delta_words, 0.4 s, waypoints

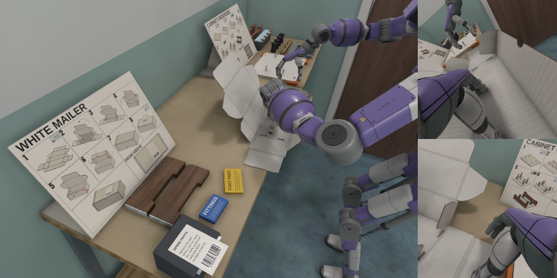R 366 582 1161, -7 94 -33, -92 7 38, 72, tips 15 -1 124, 21 86 125, 4 86 125, -12 87 121. L 252 638 880, 0 100 1, -33 1 -95, 91, tips 15 6 125, 21 -99 126, 3 -99 124, -13 -102 122. Base. Camera 1455, 0 63 77, 100 1 0

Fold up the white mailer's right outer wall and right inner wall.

R left 29 down 23 near 8 tipaway 15 ccw 1 tipright 8 close 15t500509500i501499500m500500499r500499500 L right 1 down 5 near 1 tipnear 1 open 1t500500500i500497499m501498501r500500500 B500500500
